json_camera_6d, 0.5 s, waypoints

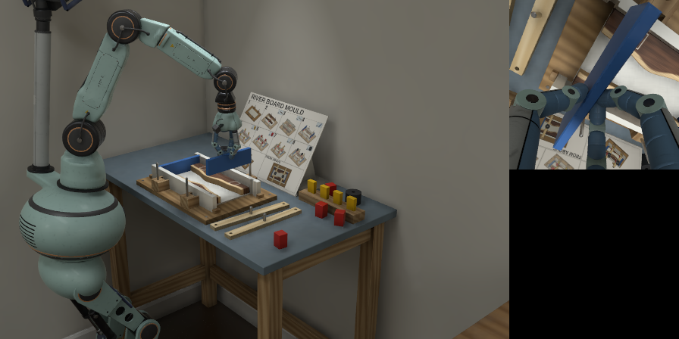R -87 -50 2137, 2 93 36, -64 -27 72, 6, tips 0 -15 145, 5 7 142, -5 7 142. Base. Camera 931, 0 -93 -37
{"arm": {"position": [-0.087, -0.050, 2.137], "rotation": [-0.765, 0.245, -0.596, -0.644, -0.266, 0.717], "gripper": 0.006, "thumb": [0.000, -0.015, 0.145], "index": [0.005, 0.007, 0.142], "middle": [-0.005, 0.007, 0.142]}, "base": [0.000, 0.000, 0.000]}

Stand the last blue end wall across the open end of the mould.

{"arm": {"position": [-0.078, -0.001, 2.137], "rotation": [-0.766, 0.242, -0.595, -0.642, -0.258, 0.722], "gripper": 0.016, "thumb": [0.000, 0.010, 0.129], "index": [-0.017, -0.010, 0.121], "middle": [0.016, -0.009, 0.122]}, "base": [0.000, 0.000, 0.000]}
